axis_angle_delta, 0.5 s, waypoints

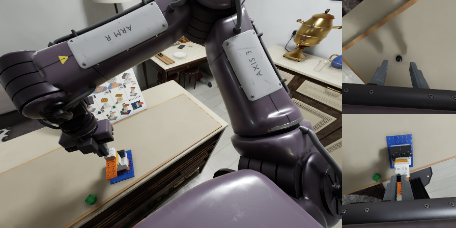R 397 33 202, 0 0 -100, -27 -96 0, 8. L 441 431 56, 0 0 -100, 81 -59 0, 43. Base. Camera 121 -42 581, 56 -38 -73, -56 -83 0

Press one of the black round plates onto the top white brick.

right position: 0.1 0.1 -0.9; rotation: -0.37 0.91 0.18 0.1; gripper: 0.0
left position: -0.1 -0.1 -2.5; rotation: 0.35 0.93 -0.09 0.1; gripper: 2.7
base: 0.0 0.0 0.0
